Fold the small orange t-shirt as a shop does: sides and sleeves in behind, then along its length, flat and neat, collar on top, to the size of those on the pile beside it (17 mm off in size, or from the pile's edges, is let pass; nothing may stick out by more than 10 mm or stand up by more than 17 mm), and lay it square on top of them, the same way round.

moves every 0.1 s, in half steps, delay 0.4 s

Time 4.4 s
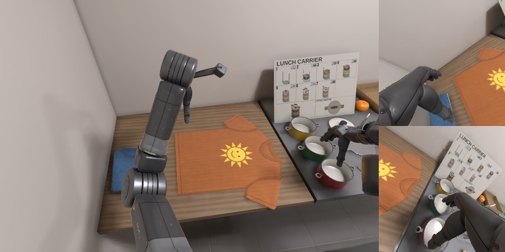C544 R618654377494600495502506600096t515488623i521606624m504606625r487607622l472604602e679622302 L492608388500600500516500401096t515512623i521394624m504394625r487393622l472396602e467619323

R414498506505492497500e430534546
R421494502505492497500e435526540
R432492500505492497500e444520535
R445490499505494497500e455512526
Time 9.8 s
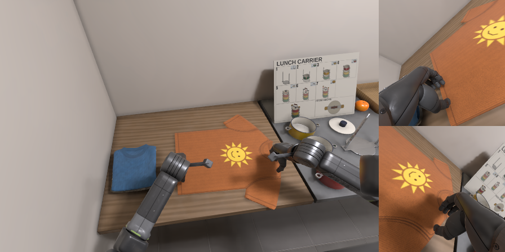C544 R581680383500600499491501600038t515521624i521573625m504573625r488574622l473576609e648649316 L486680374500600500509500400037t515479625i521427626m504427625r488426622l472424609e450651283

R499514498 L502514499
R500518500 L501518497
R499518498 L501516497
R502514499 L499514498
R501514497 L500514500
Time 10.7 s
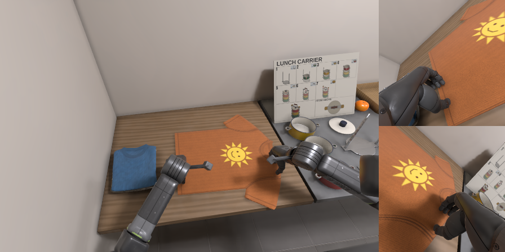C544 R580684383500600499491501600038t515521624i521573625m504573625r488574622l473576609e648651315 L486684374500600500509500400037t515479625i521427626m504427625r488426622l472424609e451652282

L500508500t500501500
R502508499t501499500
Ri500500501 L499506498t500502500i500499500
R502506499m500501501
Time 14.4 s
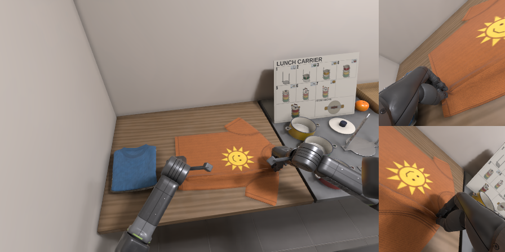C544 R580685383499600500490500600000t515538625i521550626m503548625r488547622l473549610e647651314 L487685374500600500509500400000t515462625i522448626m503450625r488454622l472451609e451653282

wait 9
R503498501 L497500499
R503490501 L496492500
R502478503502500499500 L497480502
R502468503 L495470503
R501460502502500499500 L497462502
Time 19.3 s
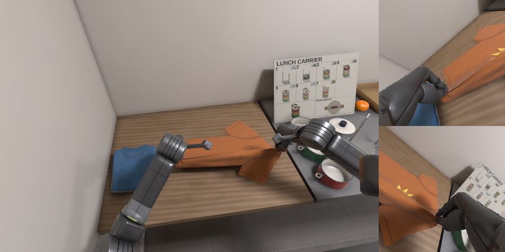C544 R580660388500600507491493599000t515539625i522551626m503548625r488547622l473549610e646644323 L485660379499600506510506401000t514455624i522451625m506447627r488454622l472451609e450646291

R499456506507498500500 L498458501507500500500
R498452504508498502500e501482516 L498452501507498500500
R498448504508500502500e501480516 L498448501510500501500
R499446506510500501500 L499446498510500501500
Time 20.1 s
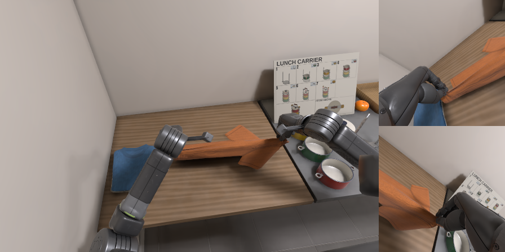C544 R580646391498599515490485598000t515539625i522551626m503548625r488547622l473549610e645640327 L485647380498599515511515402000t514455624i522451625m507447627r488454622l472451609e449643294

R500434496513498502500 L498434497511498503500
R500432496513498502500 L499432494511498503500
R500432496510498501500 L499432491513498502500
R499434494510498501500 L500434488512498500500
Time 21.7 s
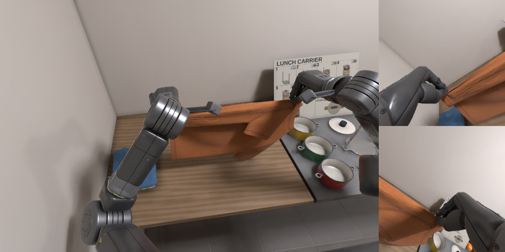C544 R579601389494591540487459590000t515539625i522550626m503548625r488547622l473549610e641622340 L485601375494591540514541410000t514455624i522451625m507447627r488454622l472451609e446626306

hold
hold
hold
hold
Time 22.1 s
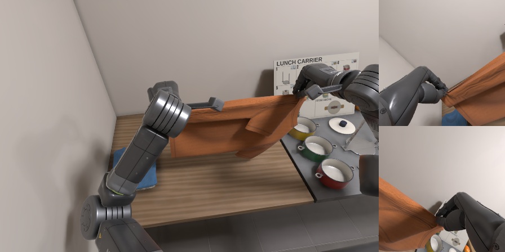C544 R579595387493590543487456589000t515539625i522550626m503548625r488547622l473549610e640619342 L485595373493590543514543411000t514455624i522451625m507447627r488454622l472451609e447623308

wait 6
R506498499502498499500 L505498492503500501500
R509498499503496501500 L510498486
R512498500503494501500 L515498482503498501500
R513498502503494501500 L515498479503498501500
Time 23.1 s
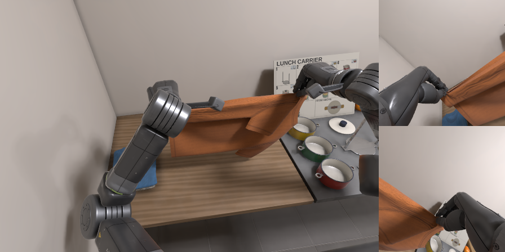C544 R579595387493590543486456589000t515539625i522550626m503548625r488547622l473549610e640619342 L485595372493590543514543411000t514455624i522451625m507447627r488454622l472451609e447623308

R514500503503492501500 L517498478503498501500e498496501
R515500505503492501500 L519500477503498501500e494490499
R513500506503492501500 L520498476504498500500e492486498
R514500508503492501500 L520500476e493486500
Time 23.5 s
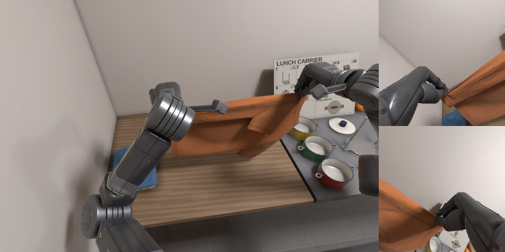C544 R580595388492589544484455588000t515539625i522550626m503548625r488547622l473549610e642619341 L487595370493589544515545412000t514455624i522451625m507447627r488454622l472451609e447623308

R512500509503490501500 L520502476503498501500e494486501
R514502510503490501500 L521502477503498501500e495486503
R512502512504490500500 L518502480503498501500e494486501
R510504513503490501500 L516502481503498501500e494486501
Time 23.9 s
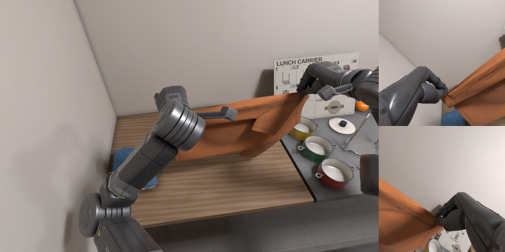C544 R583595389489588545480453586000t515539625i522550626m503548625r488547622l473549610e646621338 L490595366492588546516547413000t514455624i522451625m507447627r488454622l472451609e446621308

R506506513503490501500 L510504486503496501500e496486500
R502506515501490502500 L506506491e493488497
R499510517502492499500 L502510496500496500500e490490495
R495512519500492500500 L500512500e489492493
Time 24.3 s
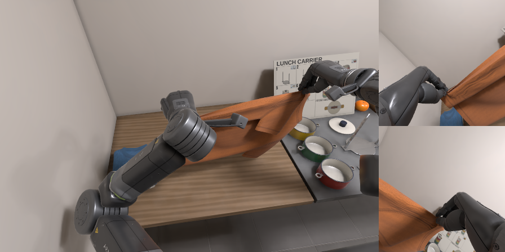C544 R585596392486588546474452584000t515539625i522550626m503548625r488547622l473549610e649623336 L494596363491588547517548414000t514455624i522451625m507447627r488454622l472451609e445619309

R491518524499492498500 L498518504500496500500e493500493
R489524528499490498500 L497524507498496501500
R488530531499490498500 L496530509497494499500
R488534533500492500500 L496534512497494499500
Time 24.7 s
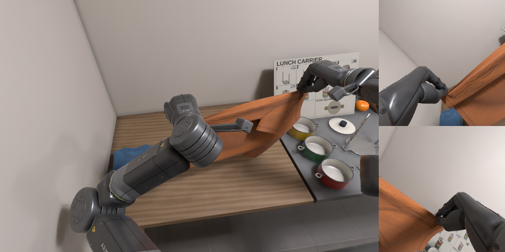C544 R585598395483587546469451582000t515539625i522550626m503548625r488547622l473549610e651624334 L495598362490587548518549415000t514455624i522451625m507447627r488454622l472451609e444617308

R487536536500492500500 L494536513499494498500
R485536537499494498500 L493540516499496498500
R484538538497496499500 L493540516497496499500
R483538537497496499500 L492540517497494499500
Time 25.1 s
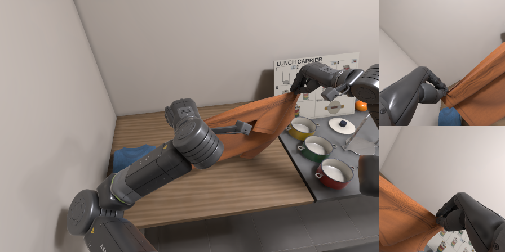C544 R583603401481588544464453580000t515539625i522550626m503548625r488547622l473549610e650627333 L495603364488588546521548415000t514455624i522451625m507447627r488454622l472451609e443618307

R483538537497498499500 L493538519497494499500
R484536536 L492536521497494499500
R484536536497500499500 L492534521497494499500
R484536536496500498500 L489536523497494499500
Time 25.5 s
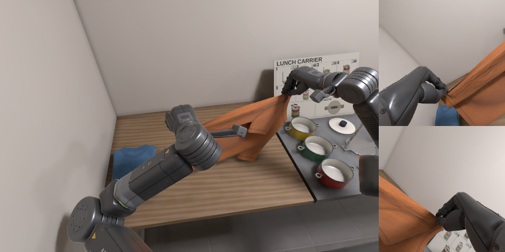C544 R580611408480589541461454580000t515539625i522550626m503548625r488547622l473549610e648629333 L494611367488589545524546415000t514455624i522451625m507447627r488454622l472451609e443622304

R484534536496500498500 L486536527496494498500
R483534534496500498500 L485536528494494499500e499506494
R483534534495500496500 L484536531494494499500
R483534534493500497500 L482534532494494499500
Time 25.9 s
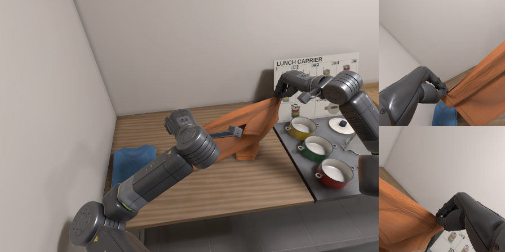C544 R577617415480590540460456580000t515539625i522550626m503548625r488547622l473549610e644632334 L492617371487590542527544415000t514455624i522451625m507447627r488454622l472451609e443626303

R482534532493500497500 L482534532493494497500
R484532531493500497500 L483532534493496497500
R484530531495500496500 L483532534493496497500
R486530530495500496500 L482530532493496497500
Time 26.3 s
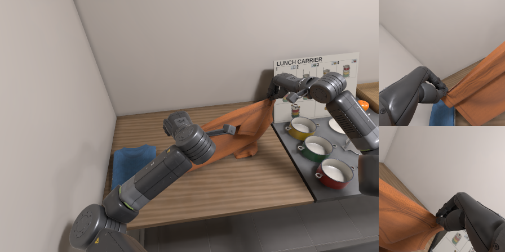C544 R573626423482592536458460582000t515539625i522550626m503548625r488547622l473549610e639632336 L489626377486591538531541414000t514455624i522451625m507447627r488454622l472451609e443628301

R485528526495500496500 L484528531493496497500e514514503
R487526525496500498500 L483526529494496499500
R488524522494500499500 L485524528494496499500
R489524521494502499500 L485522526496496498500
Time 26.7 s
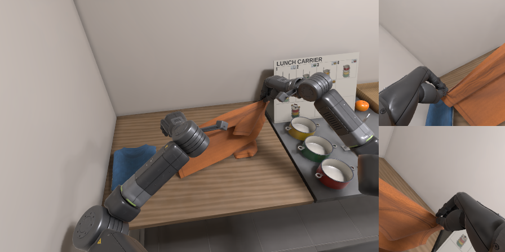C544 R570632429484593532458465583000t515539625i522550626m503548625r488547622l473549610e633631339 L486632384487593534534536413000t514455624i522451625m507447627r488454622l472451609e444629301

R489520521496500498500 L487520525496496498500
R490518518496500498500 L488518522496496498500
R492516514496500498500 L490516518496496498500
R493512511 L492512514497498499500
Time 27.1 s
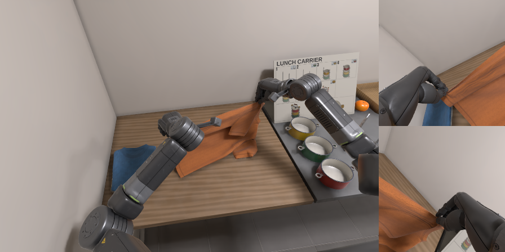C544 R567638434486595528457469585000t515540625i522550626m503548625r488547622l473549610e628630341 L482638390487595529537532413000t514455624i522451625m507447627r488454622l472451609e446631302

R497506507499500498500 L494508509
hold
R502498499
L501496497
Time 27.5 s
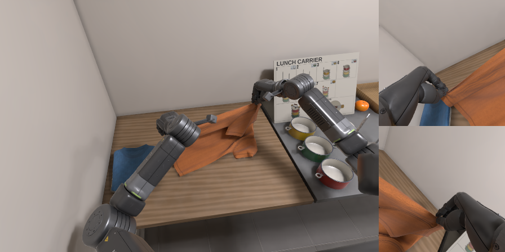C544 R565642437487596525457472586000t515540625i522550626m503548625r488547622l473549610e624629343 L480642394489596526540529413000t514455624i522451625m507447627r488454622l472451609e448632303

hold
hold
hold
R502496499
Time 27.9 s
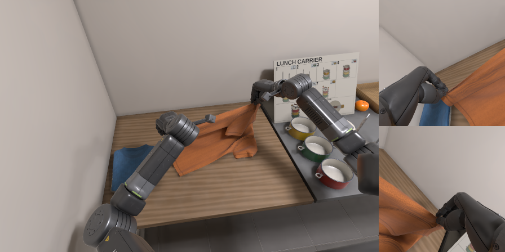C544 R565643438488596525457472586000t515540625i522550626m503548625r488547622l473549610e622628343 L479643395488596526540529413000t514455624i522451625m507447627r488454622l472451609e448632303

hold
hold
hold
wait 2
B501500500
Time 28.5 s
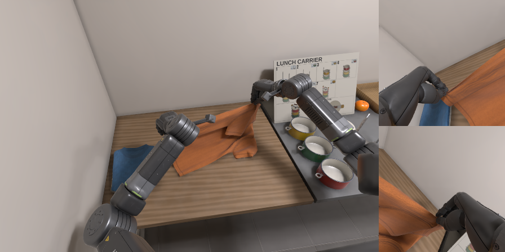C544 R565643438488596525457472586000t515540625i522550626m503548625r488547622l473549610e622628343 L480643395488596526540529413000t514455624i522451625m507447627r488454622l472451609e448632303

B508500500
B521500500
B534500500
L499504510497498499500 B541500500
B539500500
B531500500
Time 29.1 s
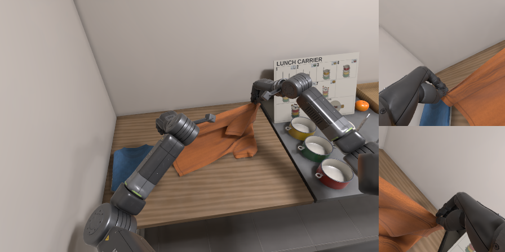C544 R565642439488596525457472585000t515540625i522550626m503548625r488547622l473549610e622628344 L479642396488596527540529413000t514455624i522451625m507447627r488454622l472451609e448632304

B516500500
hold
hold
hold
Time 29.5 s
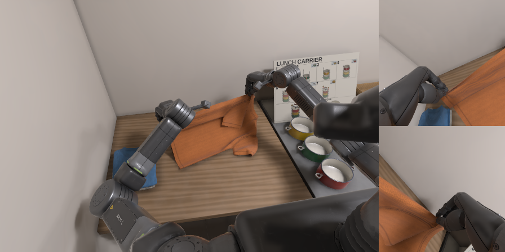C544 R562644457488596524456473586000t515540625i522550626m503548625r488547622l473549610e620628359 L477644414488596525540527413000t514455624i522451625m507447627r488454622l472451609e446632320

hold
hold
R500502504
hold
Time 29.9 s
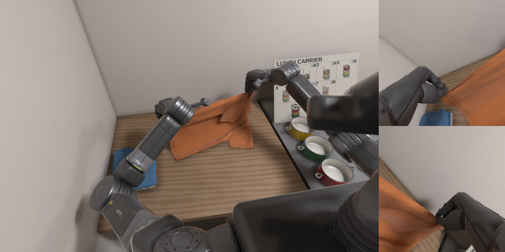C544 R562642457488596526457472585000t515540625i522550626m503548625r488547622l473549610e620628363 L477642414488596526540529413000t514455624i522451625m507447627r488454622l472451609e445632323

hold
hold
hold
hold
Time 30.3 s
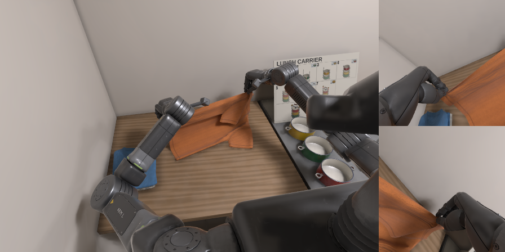C544 R562643459488596525456472586000t515540625i522550626m503548625r488547622l473549610e619628363 L476643416488596525540528413000t514455624i522451625m507447627r488454622l472451609e445632324

hold
hold
hold
hold
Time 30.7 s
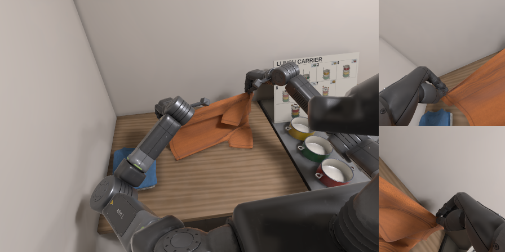C544 R562643458488596525457472586000t515540625i522550626m503548625r488547622l473549610e619628363 L476643415488596525540528413000t514455624i522451625m507447627r488454622l472451609e445632324

hold
hold
hold
hold
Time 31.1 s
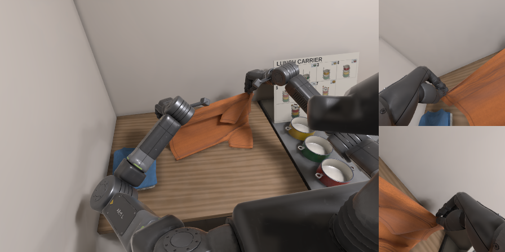C544 R562643458488596525457472586000t515540625i522550626m503548625r488547622l473549610e619628363 L476643415488596525540528413000t514455624i522451625m507447627r488454622l472451609e445632324

hold
hold
hold
hold
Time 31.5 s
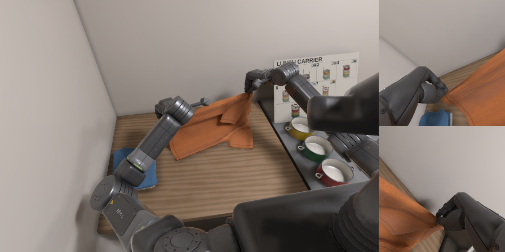C544 R562643458488596525457472586000t515540625i522550626m503548625r488547622l473549610e619628363 L476643415488596525540528413000t514455624i522451625m507447627r488454622l472451609e445632324

hold
R502502496 L502502496
R501510494503500501500 L502508496503498501500
R503516493504500502500 L503516493504496502500
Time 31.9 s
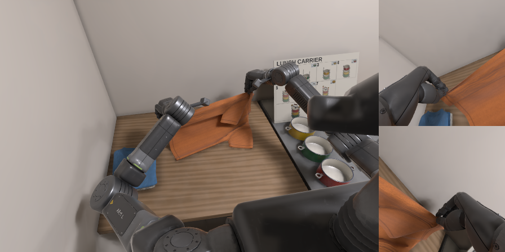C544 R562643458488596525457472586000t515540625i522550626m503548625r488547622l473549610e619628363 L476643415488596525540528413000t514455624i522451625m507447627r488454622l472451609e445632324

R502518492504500502500 L505520492504496502500
R505520490504500502500 L505522490504496502500
R504524488505500504500 L507524489506498501500
R508526486507500503500 L507524484507498503500
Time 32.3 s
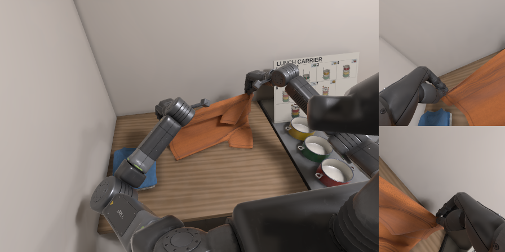C544 R562644458487596526457471585000t515540625i522550626m503548625r488547622l473549610e620629363 L477644415488596526541529413000t514455624i522451625m507447627r488454622l472451609e445633323

R508526483507500503500 L507526481507498503500
R511524477507500503500 L510524478507500503500
R514524473507500503500 L512526474507500503500
R516524469507500503500 L516524469507500503500
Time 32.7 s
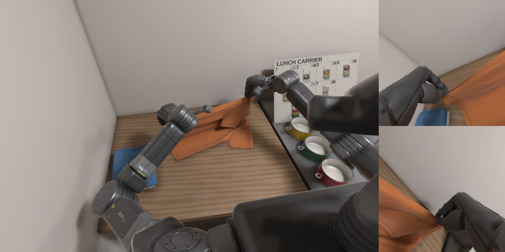C544 R562648457486595528457469585000t515540625i522550626m503548625r488547622l473549610e622633360 L477648414486595528542531415000t514455624i522451625m507447627r488454622l472451609e446635321

R517524466507500503500 L517524466507498503500
R517526466507500503500 L517526466507500503500
R517526466507500503500 L515526467508500505500
R515526467505500504500 L515528467506500506500e496514479
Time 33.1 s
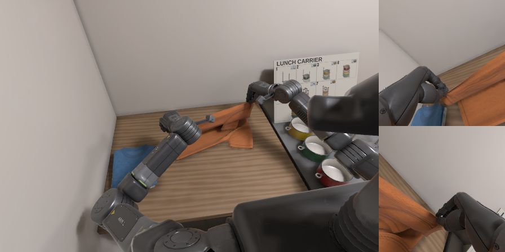C544 R565654452484593533458464583000t515540625i522550626m503548625r488547622l473549610e626638356 L479654410484593533542537417000t514455624i522451625m507447627r488454622l472451609e445639317

R514526470507500503500 L513526468505500504500
R514526470507500503500 L513526471507500503500
R514526473507500503500 L513526471507500503500
R514524473505500504500 L514524473507498503500
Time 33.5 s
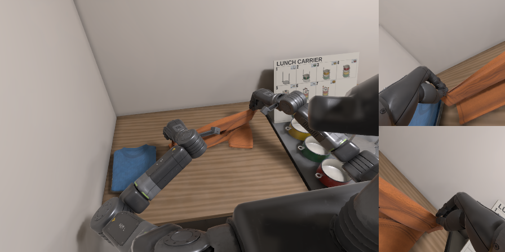C544 R568659446482591537459459581000t515540625i522550626m503548625r488547622l473549610e631644349 L483659404482591537541541419000t514455624i522451625m507447627r488454622l472451609e445643313

R512524474505498504500 L514522473
R511520477506500501500 L511520477504500502500
R511518477506500501500 L510518478504500502500
R509516480504500502500 L508518479504500502500
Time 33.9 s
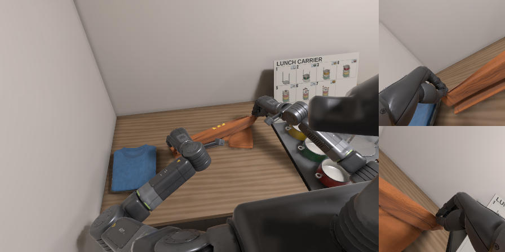C544 R570664441480589540460455580000t515540625i522550626m503548625r488547622l473549610e635649343 L485664398480589541540545420000t514455624i522451625m507447627r488454622l472451609e445646309

R509516480 L507514481504500502500
R507512484503500501500 L507512484
R506508487503500501500 L506510487503500501500
hold
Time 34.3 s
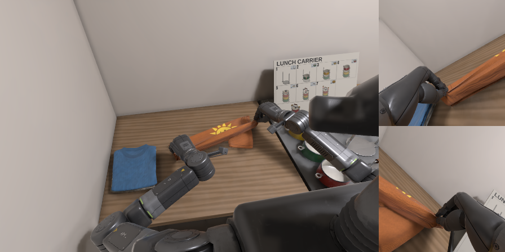C544 R572668437478588543461452578000t515540625i522550626m503548625r488547622l473549610e638653337 L487668394478588543539548422000t513455624i522451625m507447627r488454622l472451609e446649305

hold
L499498498
hold
hold
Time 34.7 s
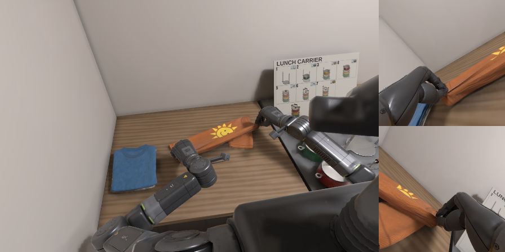C544 R574671435478587544461450577000t515540625i522550626m503548625r488547622l473549610e640654333 L489671392478587544539550422000t513455624i522452625m507447627r488454622l472451609e446651303

hold
R501498497
R503500493 L501500494
R505504490 L503502489
R508506486503500501500 L507506484503500501500
R509508480 L509508480e500504493
R511508477503500501500 L511510477e500504493
R510510475 L510508475503498501500
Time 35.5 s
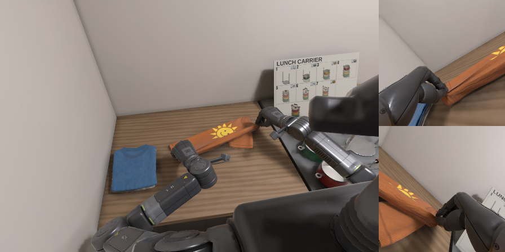C544 R574671434477587544461450577000t515540625i522550626m503548625r488547622l473549610e641655333 L489671391478587544539550422000t513455624i522452625m507447627r488454622l472451609e446651303

R512510474502500503500 L511510472
R512512474 L512510474504500502500
R511510477503500501500 L510510475
R511508479 L510510478
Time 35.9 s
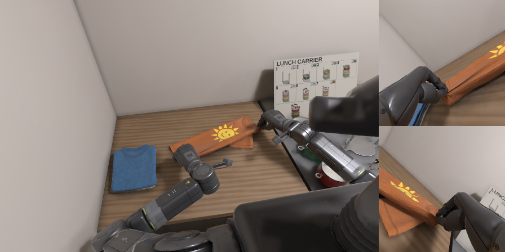C544 R576673431477586546461449577000t515540625i522550626m503548625r488547622l473549610e643656329 L491673388477586545539551423000t513455624i522452625m507447627r488454622l472451609e446652301

R508508483503500501500 L507508481
R506504487 L506506487
R504504491 L503502493503500501500
hold
